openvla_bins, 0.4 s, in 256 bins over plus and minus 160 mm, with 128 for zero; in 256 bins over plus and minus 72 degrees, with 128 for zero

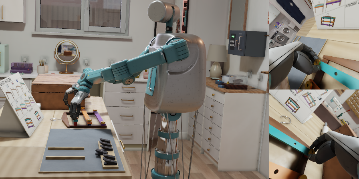R -393 97 2305, -6 99 15, -100 -4 -8, 16, tips 15 31 123, 23 62 125, 6 63 125. L -317 147 2000, -6 99 15, 28 -13 95, 17, tips 15 -30 124, 24 -62 125, 6 -62 125. Base. Camera 530, 5 -99 -15

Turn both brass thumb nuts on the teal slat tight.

128 128 128 127 152 131 3 128 128 128 128 128 128 128 128 128 127 128 129 127 154 132 6 128 128 128 128 129 128 128 128 128 128 128 128
